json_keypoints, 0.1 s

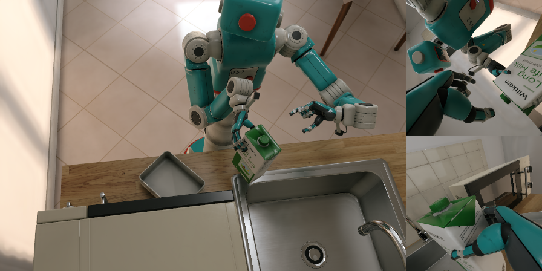R 369 -38 1133, 81 52 -26, 54 -84 0, 54, tips 9 -5 82, 15 59 83, 3 59 83, -8 60 81, -19 69 67. L 356 78 1202, 36 -91 -22, 93 37 0, 32, tips 10 -2 82, 10 -60 83, 4 -28 49, -7 -26 44, -14 -25 40. Camera 817 -290 2053, -46 12 -88, 14 99 6
{"right": {"points": [271.6, -101.2, 1164.4, 348.8, -7.4, 1132.6, 388.9, -69.5, 1132.9], "thumb": [8.8, -4.8, 82.0], "index": [14.9, 58.8, 83.0], "middle": [2.7, 59.3, 83.0], "ring": [-8.3, 59.5, 80.9], "little": [-18.7, 68.9, 66.5]}, "left": {"points": [312.8, 186.4, 1228.7, 379.8, 87.1, 1201.9, 331.4, 68.0, 1201.9], "thumb": [9.8, -2.0, 82.0], "index": [9.9, -59.5, 82.5], "middle": [3.7, -28.3, 49.0], "ring": [-6.7, -26.5, 43.8], "little": [-14.4, -25.5, 39.8]}}

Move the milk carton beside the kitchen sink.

{"right": {"points": [276.7, -82.1, 1155.4, 339.2, 19.7, 1123.3, 380.4, -22.8, 1123.5], "thumb": [12.1, 39.6, 75.0], "index": [13.9, 34.0, 78.1], "middle": [2.8, 44.0, 80.7], "ring": [-7.6, 53.8, 80.8], "little": [-18.7, 69.0, 66.5]}, "left": {"points": [312.9, 186.0, 1228.8, 379.8, 86.7, 1201.9, 331.6, 67.7, 1201.9], "thumb": [9.6, -1.9, 82.6], "index": [9.4, -59.5, 83.1], "middle": [3.7, -28.3, 49.1], "ring": [-6.8, -26.1, 43.9], "little": [-13.9, -25.8, 39.4]}}
